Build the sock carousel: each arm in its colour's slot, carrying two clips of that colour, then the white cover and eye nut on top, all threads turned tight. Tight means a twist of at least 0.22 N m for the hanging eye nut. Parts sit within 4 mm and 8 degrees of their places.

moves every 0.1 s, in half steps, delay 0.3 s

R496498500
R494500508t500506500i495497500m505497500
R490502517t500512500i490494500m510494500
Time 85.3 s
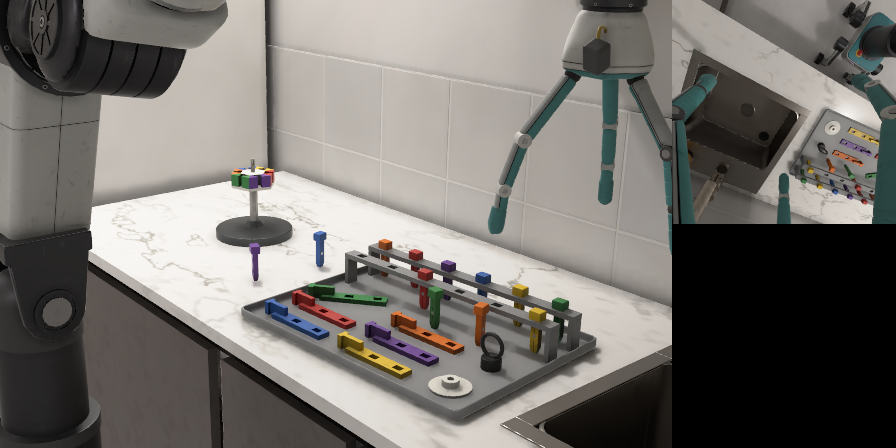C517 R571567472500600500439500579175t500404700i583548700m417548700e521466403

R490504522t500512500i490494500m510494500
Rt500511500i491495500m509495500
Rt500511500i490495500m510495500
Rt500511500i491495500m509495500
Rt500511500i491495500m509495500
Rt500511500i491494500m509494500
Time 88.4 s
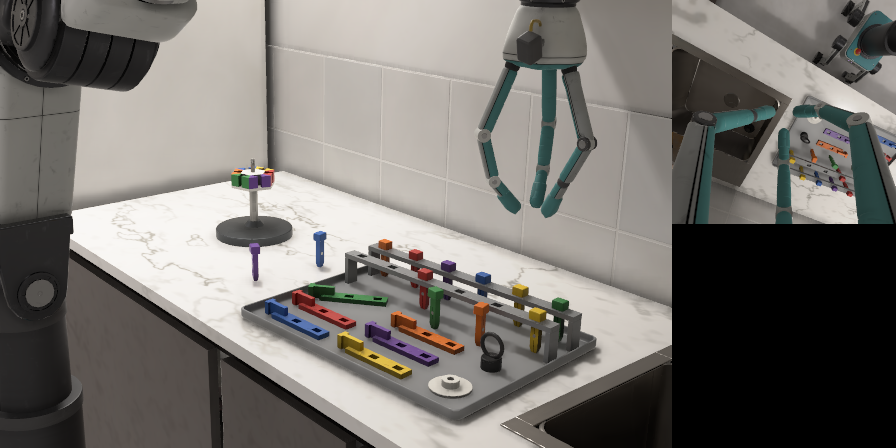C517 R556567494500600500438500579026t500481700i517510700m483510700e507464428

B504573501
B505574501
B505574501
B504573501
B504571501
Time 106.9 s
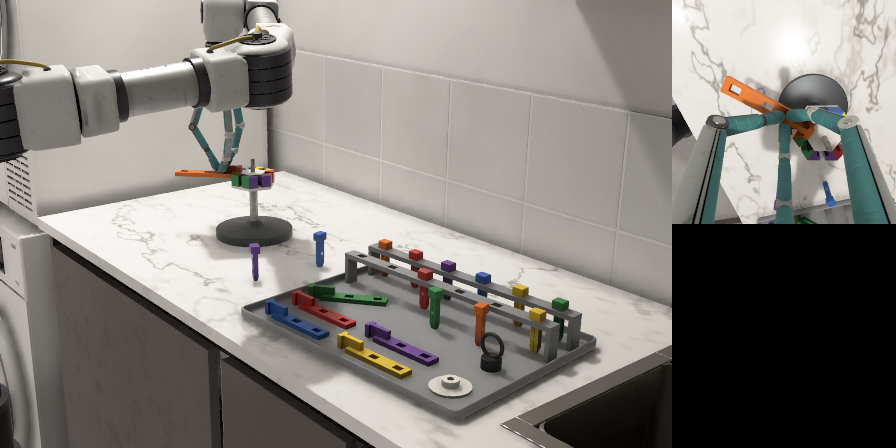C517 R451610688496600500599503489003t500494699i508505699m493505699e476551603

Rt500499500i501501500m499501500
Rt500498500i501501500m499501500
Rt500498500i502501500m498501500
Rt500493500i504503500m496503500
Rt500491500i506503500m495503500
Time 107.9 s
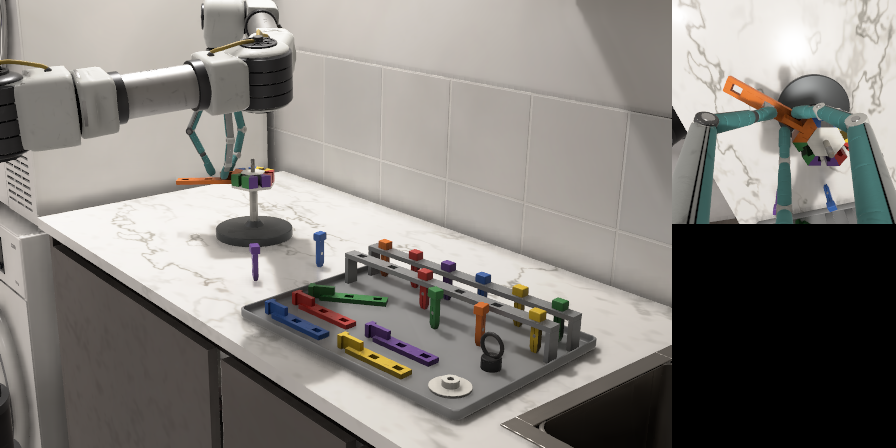C517 R451612688496600500599503489022t500483700i515509700m485509700e476552603

R504458491
R520438472500504500500
R537432451500508500500
R554446430500514500500
R565466416498518499500
R576490403498522499500
R584504396498524499500
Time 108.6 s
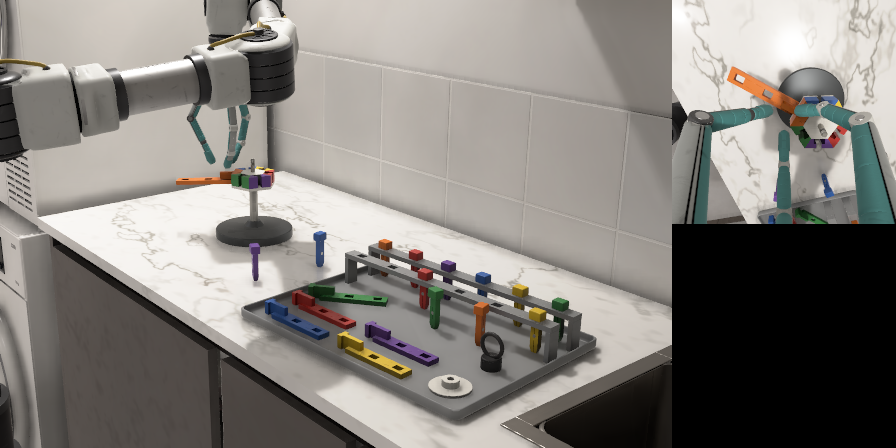C517 R455603683496600500599504486032t500478700i519511700m481511700e479547597

R588510391498526499500
R590512388498528499500
R588512387498528499500e518508380
R588514387498528499500
R588514387498526499500
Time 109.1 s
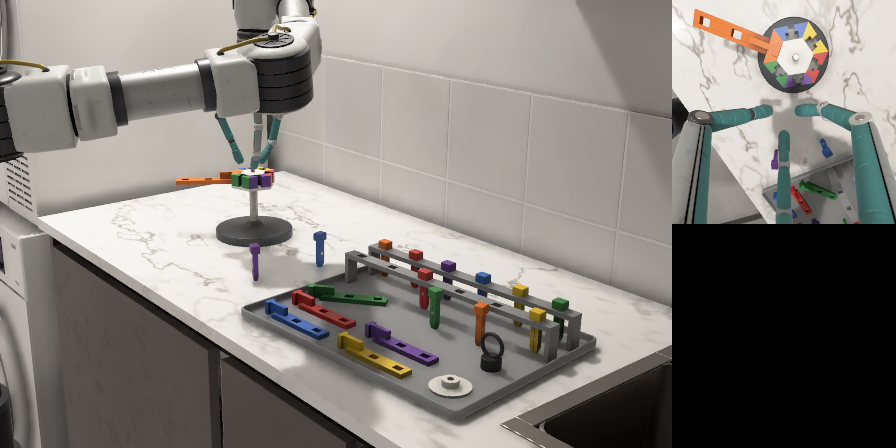C517 R472602663497600500596503471032t500478700i519511700m480511700e486549575

R590514388498526499500
R590512388498526499500
R590512388498528499500
R590512388499528497500
R591514386497528496500
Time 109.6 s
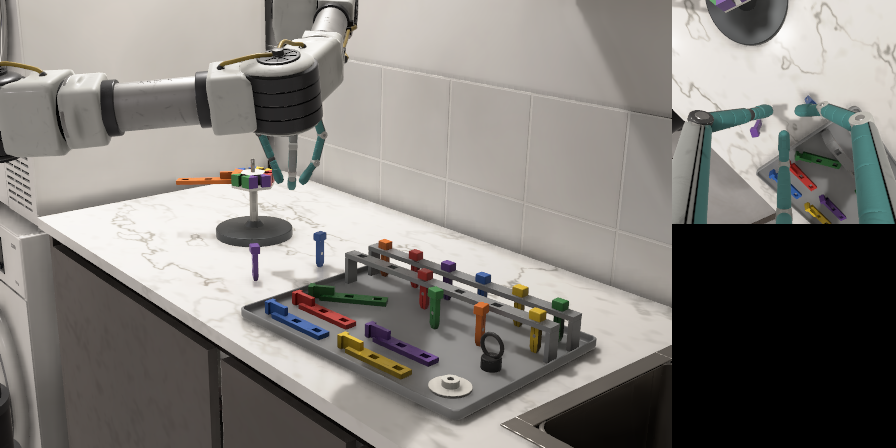C517 R491605640497600500588503453032t500478700i519511700m480511700e488551551

R591512386497528496500
R588512387498526499500
R588512387498526499500e480504430
R588514387498526499500e479502434
R590514388499528497500
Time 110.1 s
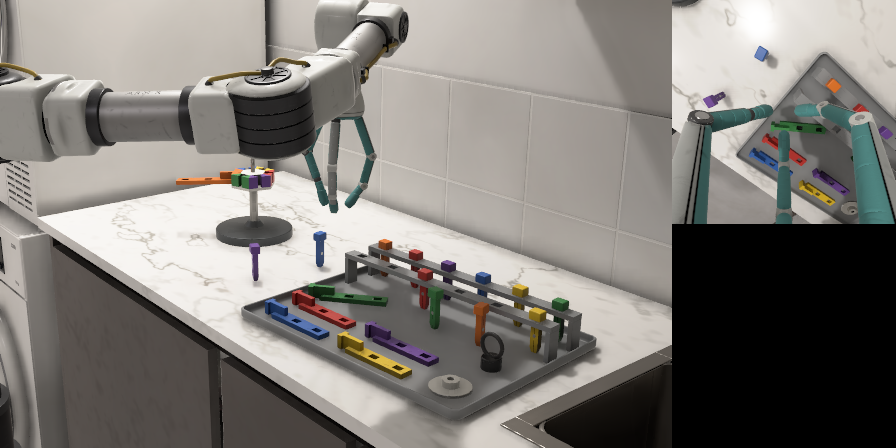C517 R511608617498600500577502437032t500478700i519511700m480511700e485553533

R590512388499528497500
R590512388499528497500
R590512388499528497500
R590512388499526497500
R589512385499526497500
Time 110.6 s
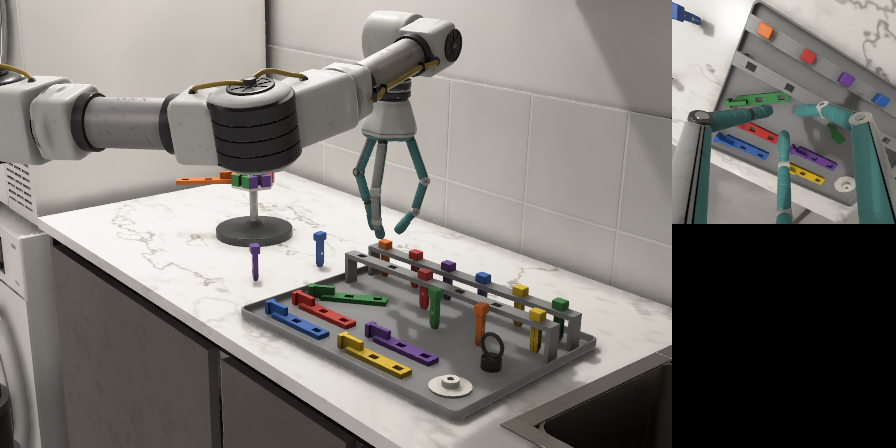C517 R530611594498600500564501423032t500478700i519511700m480511700e481554521

R587512389499526497500
R583514393499526497500
R569522411499520497500
R550530433499514497500
R531536459
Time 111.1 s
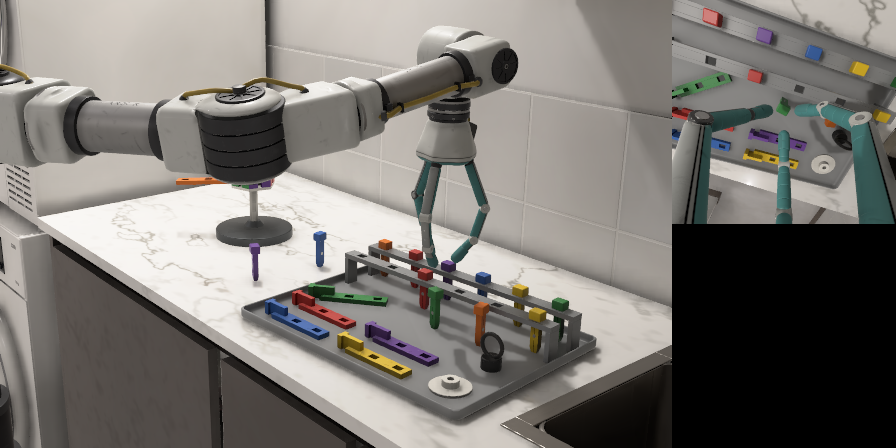C517 R549614572499600501548501412032t500478700i519511700m480511700e480555517

R516536477
R505526489
hold
hold
hold
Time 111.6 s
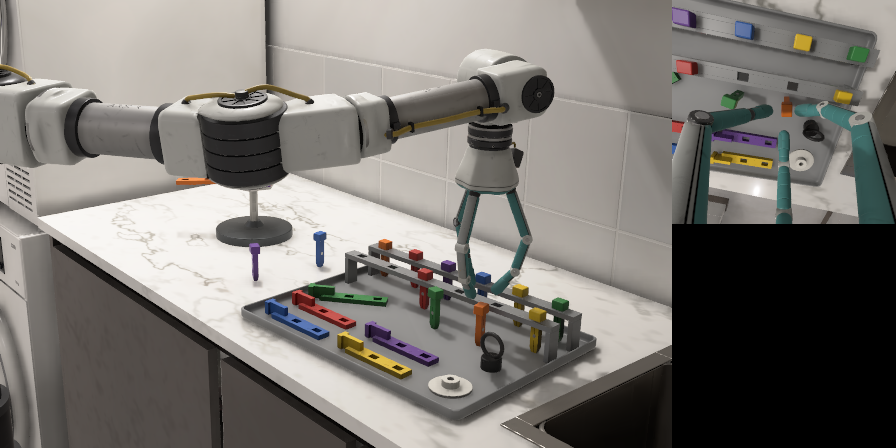C517 R559621560500600500541501409032t500478700i519511700m480511700e480557518

hold
R496506503
R496514505
R494520504
R495520502t500503500i497498500m504498500
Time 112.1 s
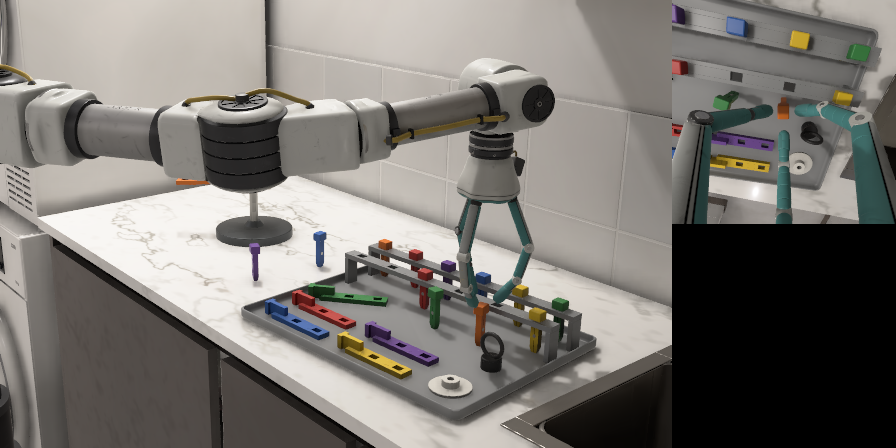C517 R559623560500600500541500409032t500478700i519511700m480511700e480557517

R496514500t500509500i495497500m506497500
Rt500506500i495497500
Rt500505500i495497500m506497500
Ri497499499m503498499
Rt500506498i493496497m507496497
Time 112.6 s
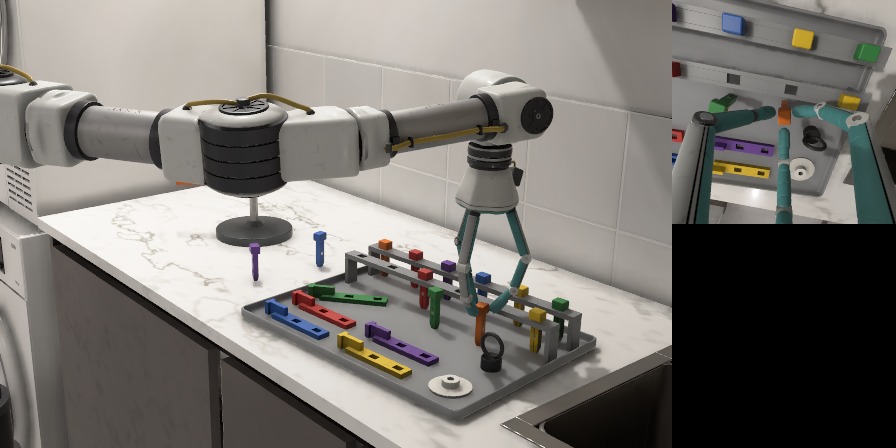C517 R559627560500600500541500409020t500485700i515508700m486509700e480559517

R496498500t500510496i488493495m511493495
Rt500511496i487491495m512493495
Rt500507498i492493497m507496498
hold
hold
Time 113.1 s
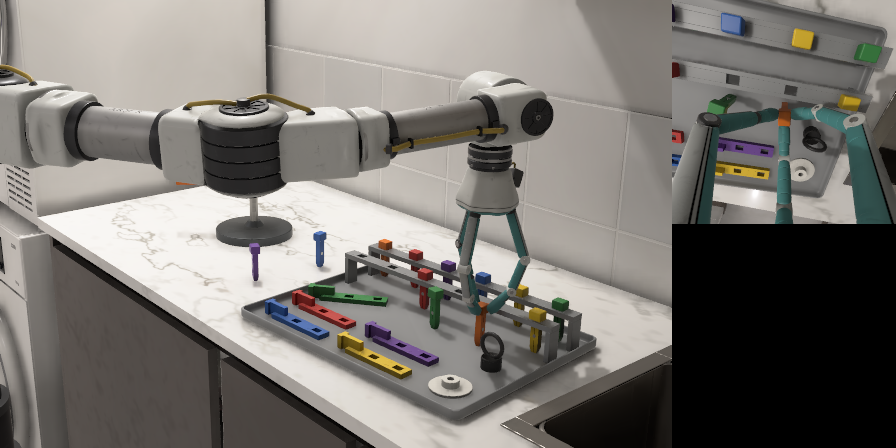C517 R559627560500600500541500409014t500487699i512508699m490506699e480559517

R494476504m507496497
R489452510500502500500
R473424529500506500500
R454410549500510500500e498470499
R439410566500516500500
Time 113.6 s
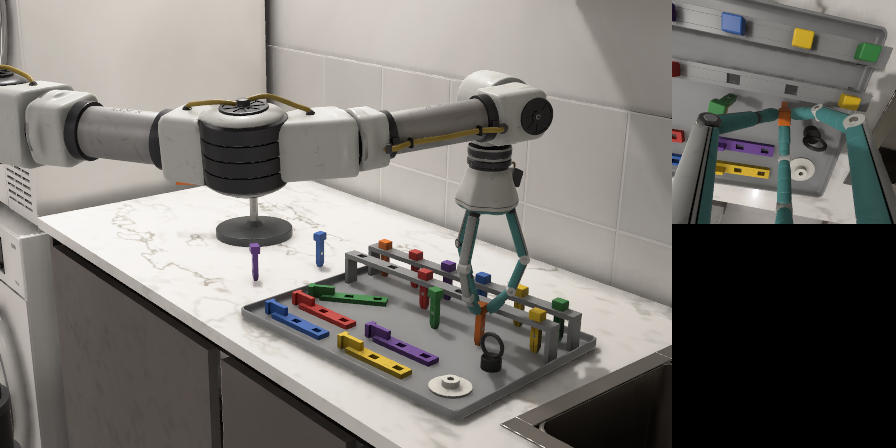C517 R559624561500600500541500409014t500487699i513508699m490506699e480558517

R431420573500518500500
R421442586500522500500
R412462595500522500500
R405474605500524500500
R401480608500524500500i492492497m506496498
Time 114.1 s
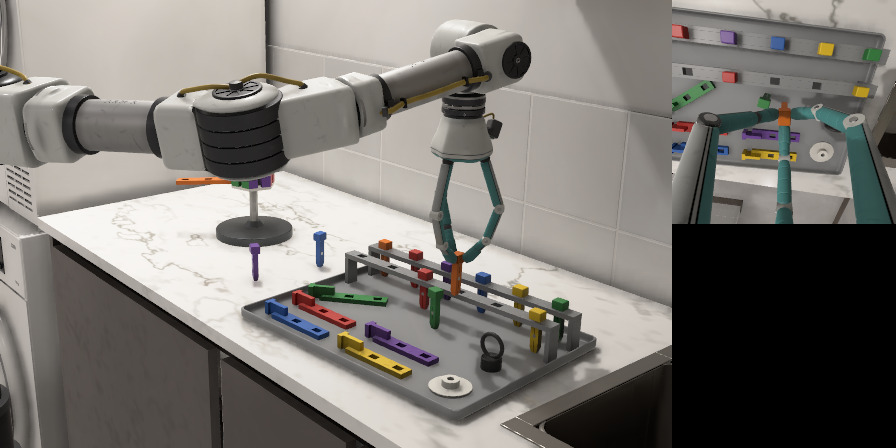C517 R548609573500600500531500405014t500487699i513508699m490506699e479553517

R400482610500524500500
R400482610500524500500
R400482610500524500500
R401482608500526500500e519488549
R401482608500526500500
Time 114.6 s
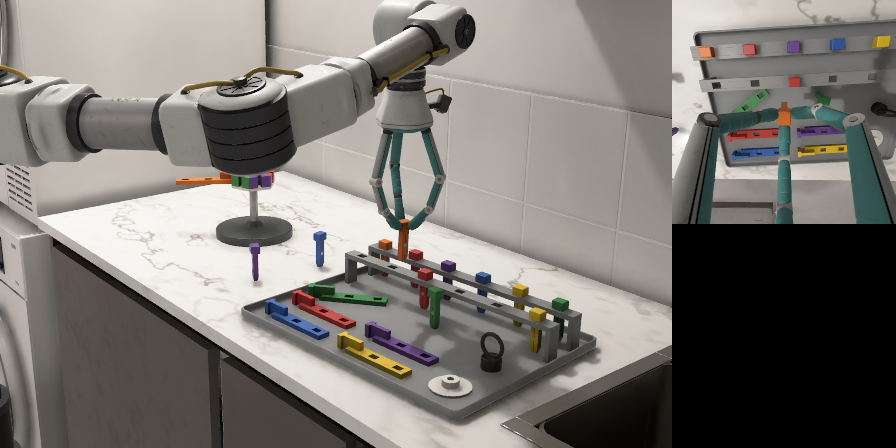C517 R528605594502600500515500401014t500487699i513507699m490506699e481552521

R401480608501526498500
R400482610501524498500
R400482610501524498500
R400482610502524501500
R401482608502524501500
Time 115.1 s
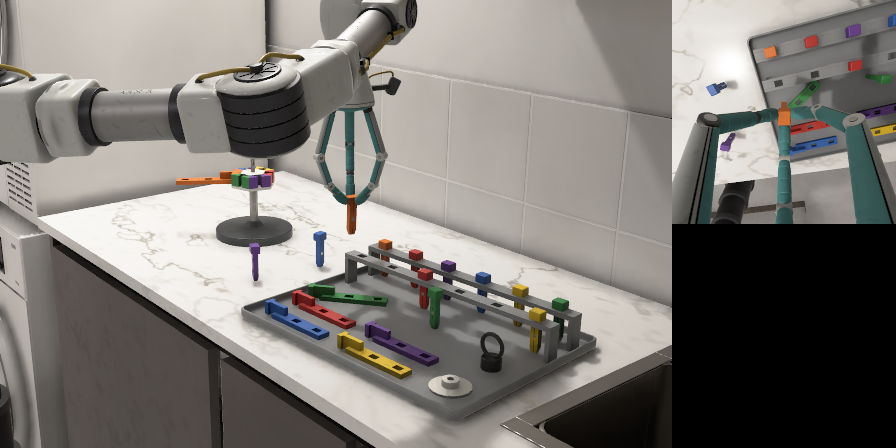C517 R509601616503600499497500400014t500487699i513507699m490506699e485550533

R401482608502524501500
R401482608501524498500e507480597
R401482608501524498500
R401482608501526498500
R401482608503526499500e488462603
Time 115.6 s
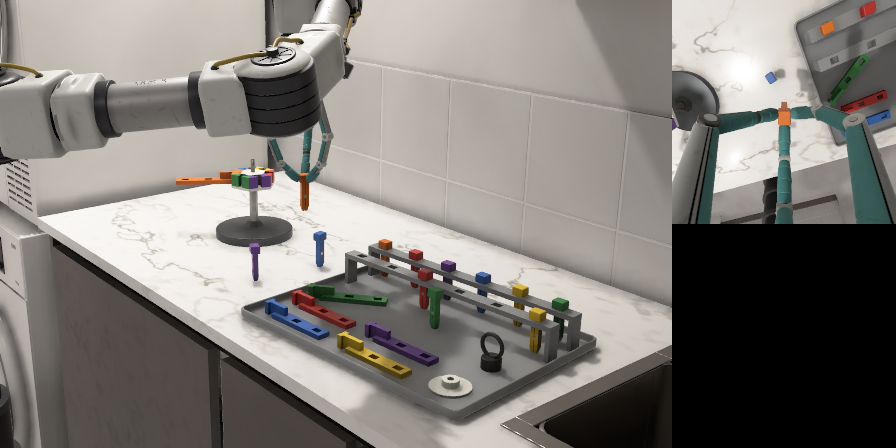C517 R489598638503600500480500402014t500487699i513507699m490506699e487547553

R401482608503524499500i491492496m505496498e481458608
R401482608503524499500e475456608
R399482607501524498500e470470612
R400486610503524499500
R401488608503524499500
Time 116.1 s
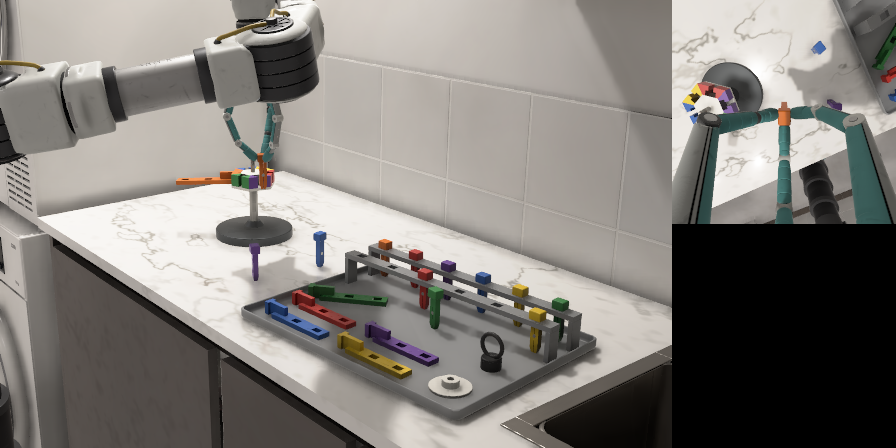C517 R469595660504600500463501407014t500487699i513507699m490506699e485539575

R405492605503522499500
R411498597501520498500
R430508575500514500500
R450518553
R471528528502504501500t500508497m504497498
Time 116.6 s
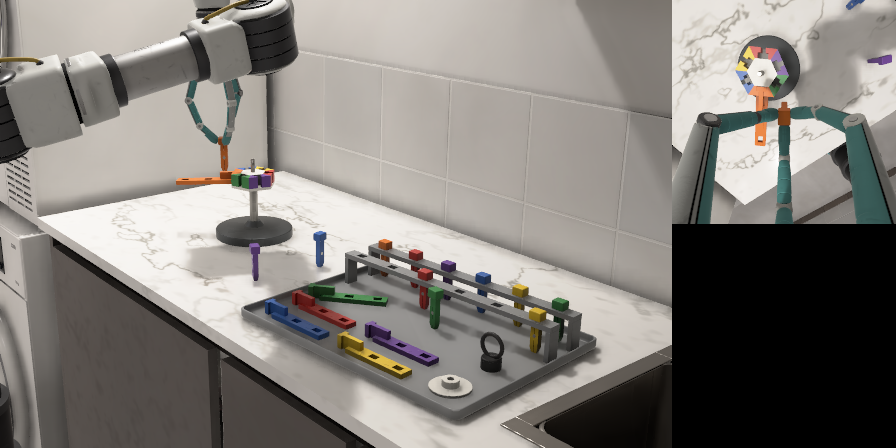C517 R450593681505600500448502414014t500486699i513507699m490506699e475535599

R484530515
R491522505
R495512502
hold
hold
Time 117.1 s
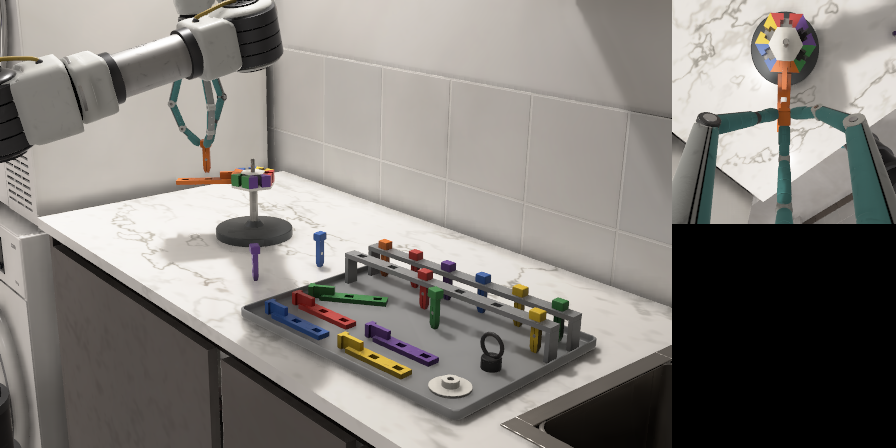C517 R443598688505600500445502416014t500487699i513507699m490506699e472538607

hold
R496500503498502495500
R495504502495504491500
R495512502495504491500
R495520502
R497532501499502497500
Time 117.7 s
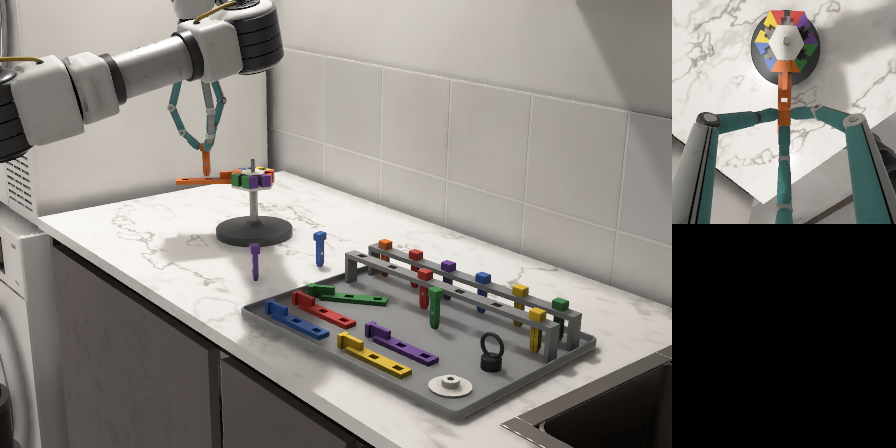C517 R443599689506600499444503417014t500487699i513507699m490506699e471537608

R500544500
R501554498
R502554501
R500544500
R498528499t500506498i493494497m503498499
